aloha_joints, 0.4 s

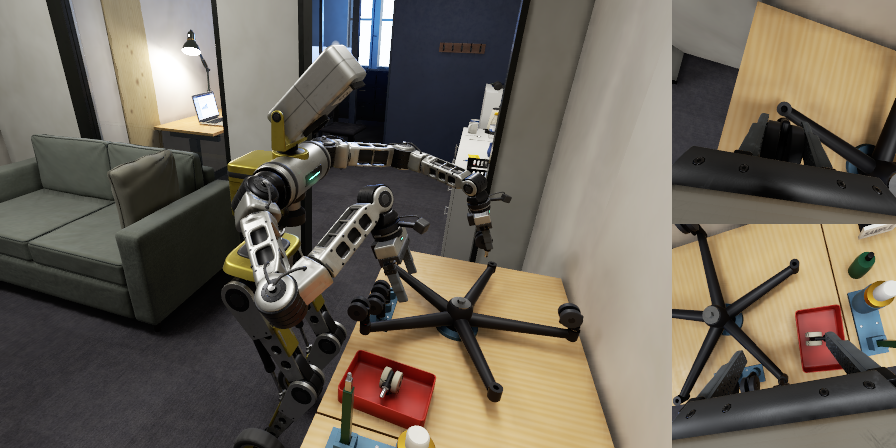R joints 58 50 -41 127 -118 108 57, 430 -219 261, 42 0 -91, 0 -100 0, 110. L joints 84 40 -90 70 73 -66 -143, 626 272 157, 38 2 -92, 6 -100 0, 43. Torso joints 390. Base. Camera 512 -986 767, -29 85 -44, 94 33 3
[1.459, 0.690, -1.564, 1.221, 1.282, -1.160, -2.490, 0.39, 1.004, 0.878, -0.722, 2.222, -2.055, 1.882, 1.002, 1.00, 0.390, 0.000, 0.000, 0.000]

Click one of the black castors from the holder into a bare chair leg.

[1.410, 0.593, -1.555, 1.031, 1.286, -1.100, -2.576, 0.30, 1.003, 0.879, -0.722, 2.221, -2.055, 1.881, 1.001, 1.00, 0.390, 0.000, 0.000, 0.000]
